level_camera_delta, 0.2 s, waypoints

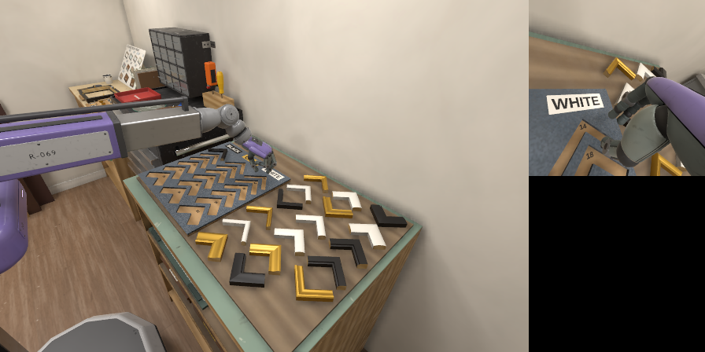R -5 511 790, 2 100 -1, 100 -2 -9, 27, tips 15 27 122, 23 68 123, 6 69 123, -9 31 78, -18 32 70. Base. Camera 590, 0 57 82, 100 -1 0

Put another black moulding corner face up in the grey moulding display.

R541505453500502499501t500500500i500500500m500500500r500500499l500500500 B500500500
